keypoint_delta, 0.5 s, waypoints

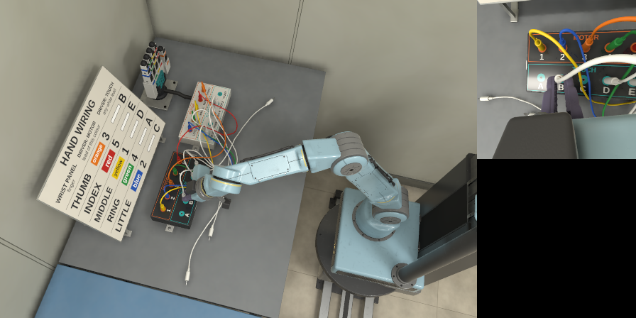R -140 1207 454, -65 76 2, 3 0 100, 10. Base. Camera 1296, 1 90 43, 100 -1 0

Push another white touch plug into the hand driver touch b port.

R500507499501500511500500490
